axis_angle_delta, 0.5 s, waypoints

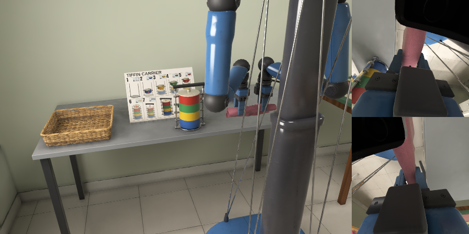R 277 -83 142, 0 0 -100, 100 -2 0, 28. L 276 46 142, 0 0 -100, -100 1 0, 42. Base. Camera -940 599 715, 89 -17 -42, -20 -98 -4

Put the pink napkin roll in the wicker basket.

right position: -0.1 -0.1 0.0; rotation: 0.55 0.83 0.05 0.2; gripper: 2.6
left position: 0.0 0.0 0.0; rotation: 0.59 0.81 -0.03 0.4; gripper: 3.9
base: 0.0 1.9 0.0
